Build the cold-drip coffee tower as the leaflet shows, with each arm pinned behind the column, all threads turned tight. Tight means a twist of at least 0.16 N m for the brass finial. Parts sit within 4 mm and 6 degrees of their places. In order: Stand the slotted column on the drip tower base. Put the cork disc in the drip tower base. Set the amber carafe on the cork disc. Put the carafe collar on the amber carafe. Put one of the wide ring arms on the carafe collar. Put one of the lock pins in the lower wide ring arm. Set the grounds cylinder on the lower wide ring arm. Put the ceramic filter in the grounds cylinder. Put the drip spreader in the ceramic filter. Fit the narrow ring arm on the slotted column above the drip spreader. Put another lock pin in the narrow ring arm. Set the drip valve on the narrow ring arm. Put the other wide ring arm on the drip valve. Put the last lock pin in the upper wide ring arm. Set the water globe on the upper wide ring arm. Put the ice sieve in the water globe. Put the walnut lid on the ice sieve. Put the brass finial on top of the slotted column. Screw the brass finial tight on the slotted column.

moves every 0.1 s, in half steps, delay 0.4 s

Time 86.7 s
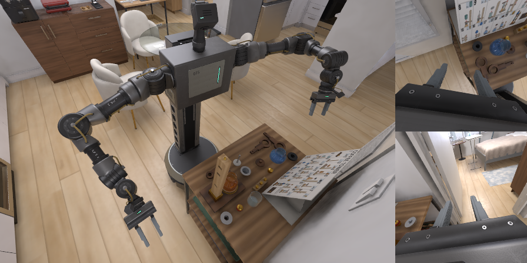C550 R463693279557533425420500440044e383634365 L671678434501593463400499494064e652615517

L471572451502492500500
L464584443500490500500
L462588441500490500500
L460590439500488498500
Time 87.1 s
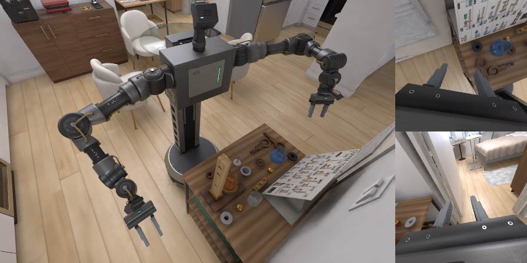C550 R463692280557533425420500440044e383634365 L670682432502593464400499493064e652616515

L462590437500488498500
L460592437500490500500e498534422
L462588439500490500500
L466580445500490500500
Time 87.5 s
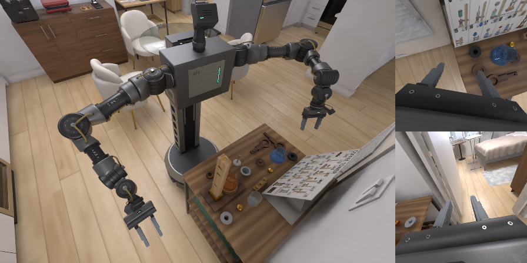C550 R463693279557533425420500440044e383634365 L663698420504594465401499487078e654621504

L471568455500492500500
L479550467500494498500
L483536474500496498500
L492520486
